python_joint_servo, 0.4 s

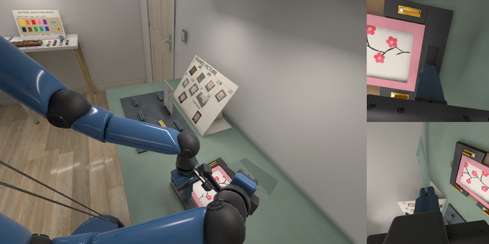R joints 32 -7 112 43 -62 46, 531 -341 201, 85 18 -50, -50 -1 -86, 1. L joints -47 35 45 8 -75 124, 442 -218 44, -4 -15 -99, -98 20 1, 0. Torso joints 827. Base. Camera 215 -399 624, 54 54 -65, 74 -67 5
right.servo_j([0.562, -0.122, 1.951, 0.758, -1.075, 0.798])
right.gripper.move(0.001)
left.servo_j([-0.823, 0.610, 0.790, 0.135, -1.315, 2.161])
left.gripper.move(0.000)
torso.move(0.827)
base.move(0.000, 0.000, 0.000)

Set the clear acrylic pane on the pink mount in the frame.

right.servo_j([0.562, -0.122, 1.951, 0.759, -1.073, 0.796])
right.gripper.move(0.000)
left.servo_j([-0.822, 0.647, 0.677, 0.138, -1.240, 2.149])
